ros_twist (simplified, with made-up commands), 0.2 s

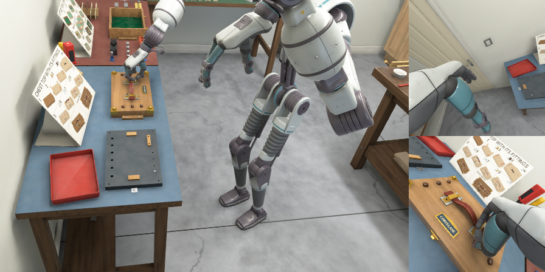R 554 -467 858, 0 -1 -100, 100 1 0, 0, tips 24 46 133, 27 68 135, 9 56 79. L 646 427 1414, 0 0 -100, -100 0 0, 119, tips 21 14 152, 30 -130 154, 6 -130 154. Base. Camera 1180 1110 1906, -45 -63 -64, -86 51 10

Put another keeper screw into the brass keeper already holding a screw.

right_twist: {linear: {x: 0.000, y: 0.000, z: 0.000}, angular: {x: 0.00, y: 0.00, z: 0.00}}
right_gripper: {position: 0.000}
right_thumb: {thumb_x: 0.000, thumb_y: -0.005, thumb_z: 0.003}
right_index: {index_x: 0.000, index_y: 0.005, index_z: 0.003}
right_middle: {middle_x: 0.000, middle_y: 0.000, middle_z: 0.000}
left_twist: {linear: {x: 0.000, y: 0.000, z: 0.000}, angular: {x: 0.00, y: 0.00, z: 0.00}}
left_gripper: {position: 0.119}
left_thumb: {thumb_x: 0.000, thumb_y: 0.000, thumb_z: 0.000}
left_index: {index_x: 0.000, index_y: 0.000, index_z: 0.000}
left_middle: {middle_x: 0.000, middle_y: 0.000, middle_z: 0.000}
cmd_vel: {linear: {x: 0.000, y: 0.000}, angular: {z: 0.00}}
